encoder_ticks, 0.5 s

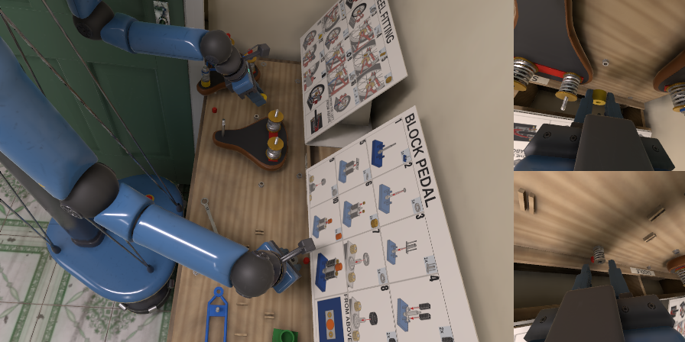R joints 22 13 77 32 -74 114, 583 -295 76, 44 37 -82, -64 77 0, 34. L joints -15 -8 109 -17 -71 -151, 495 169 114, 54 14 -83, -22 97 2, 25. Torso joints 815. Base. Camera 432 -544 865, 7 52 -85, 99 3 11
2297,2196,2926,2411,1202,3342,34,1880,1954,3290,1858,1240,326,25,815,0,0,2048

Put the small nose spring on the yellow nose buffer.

2297,2197,2925,2411,1202,3343,34,1647,1893,3410,1771,1126,498,17,815,0,0,2048
